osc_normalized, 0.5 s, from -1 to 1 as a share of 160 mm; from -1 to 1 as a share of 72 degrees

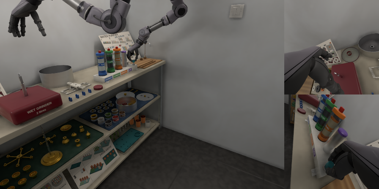R 248 -385 902, 0 0 -100, 94 35 0, 19, tips 15 29 124, 22 64 125, 5 63 125, -12 43 56, -28 40 51. L 553 285 1184, 0 0 -100, -100 0 0, 96, tips 15 12 123, 26 -105 124, 5 -106 125, -16 -106 122, -40 -102 103. Base. Camera -79 1014 1252, 17 -89 -42, -98 -17 -3

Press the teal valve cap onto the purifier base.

[0.002, 0.001, -0.036, 0.000, 0.000, 0.000, 0.92, 0.000, 0.000, 0.000, 0.000, 0.000, 0.000, 0.000, 0.000, 0.000, 0.000, 0.000, 0.000, 0.000, 0.000, 0.000, 0.000, 0.000, 0.000, 0.000, 0.000, 0.000, -1.00, 0.000, 0.000, 0.000, 0.000, 0.000, 0.000, 0.000, 0.000, 0.000, 0.000, 0.000, 0.000, 0.000, 0.000, 0.000, 0.000, 0.000, 0.000]
